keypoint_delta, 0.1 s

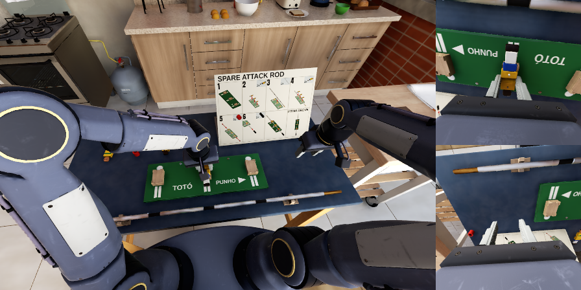R 299 497 339, -3 98 20, -99 0 -13, 46. L -48 582 329, 7 99 12, -99 9 -13, 31. Base. Camera 637, 0 80 60, 100 0 0

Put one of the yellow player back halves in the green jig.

R500500500 L499502502532498504470503495 B500500500
